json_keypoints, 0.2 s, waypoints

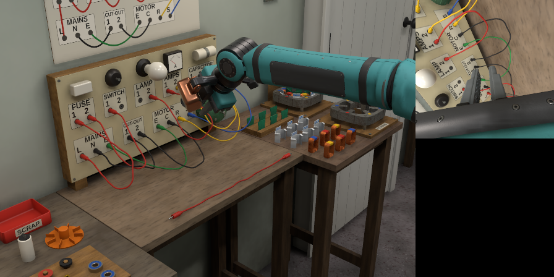R 778 -302 246, 59 -37 -72, -57 44 -69, 16. Base. Camera 294 852 723, 34 -84 -41, -93 -37 -3
{"arm": {"points": [707.8, -257.8, 332.8, 788.5, -310.2, 258.9, 767.7, -294.5, 233.9]}, "base": [0.0, 0.0, 0.000]}

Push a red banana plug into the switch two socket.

{"arm": {"points": [715.8, -247.4, 303.3, 797.3, -268.8, 215.9, 773.6, -249.4, 196.6]}, "base": [0.2, -0.1, 0.000]}
